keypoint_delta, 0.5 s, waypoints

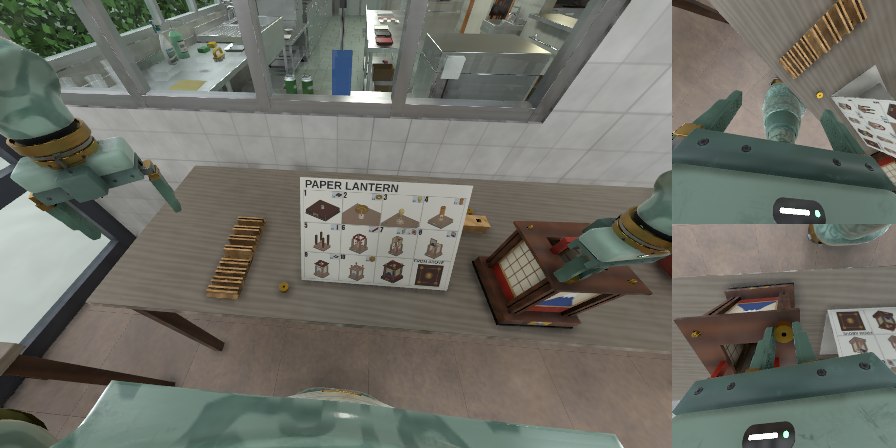R 448 387 200, 1 100 2, -99 1 -10, 24. L -338 282 251, 0 100 0, 87 0 50, 110. Base. Camera 1418, 0 77 64, 100 0 0

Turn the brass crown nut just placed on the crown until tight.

R500500500490499538507500462 L500500500 B500500500
